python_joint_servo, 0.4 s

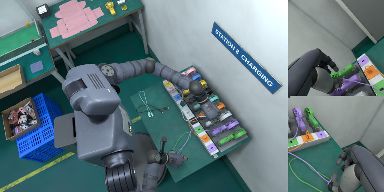R joints -5 41 -58 132 -27 -83 115, 329 -139 82, 27 32 -91, 77 -63 0, 13, tips 18 27 106, 17 66 108, 7 44 74, -10 41 66, -21 40 59. L joints 50 26 -63 91 71 -44 -33, 553 -31 187, 23 -23 -95, -19 94 -27, 8, tips 15 -31 124, 15 -64 125, 7 -44 74, -10 -40 66, -21 -39 60. Torso joints 815. Base. Camera 234 -307 1224, -1 47 -88, 96 -25 -14
right.servo_j([-0.086, 0.713, -1.014, 2.300, -0.469, -1.454, 2.013])
right.gripper.move(0.013)
right.move_thumb(0.018, 0.027, 0.106)
right.move_index(0.017, 0.066, 0.108)
right.move_middle(0.007, 0.044, 0.074)
right.move_ring(-0.010, 0.041, 0.066)
right.move_little(-0.021, 0.040, 0.059)
left.servo_j([0.867, 0.461, -1.097, 1.588, 1.242, -0.771, -0.578])
left.gripper.move(0.008)
left.move_thumb(0.015, -0.031, 0.124)
left.move_index(0.015, -0.064, 0.125)
left.move_middle(0.007, -0.044, 0.074)
left.move_ring(-0.010, -0.040, 0.066)
left.move_little(-0.021, -0.039, 0.060)
torso.move(0.815)
base.move(0.000, 0.000, 0.000)

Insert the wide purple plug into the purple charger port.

right.servo_j([-0.127, 0.579, -1.009, 2.253, -0.550, -1.633, 2.044])
right.move_thumb(0.018, 0.028, 0.106)
right.move_middle(0.007, 0.043, 0.073)
right.move_ring(-0.010, 0.041, 0.065)
left.servo_j([0.713, 0.552, -0.974, 1.607, 1.712, -0.745, -1.202])
left.move_little(-0.021, -0.039, 0.059)
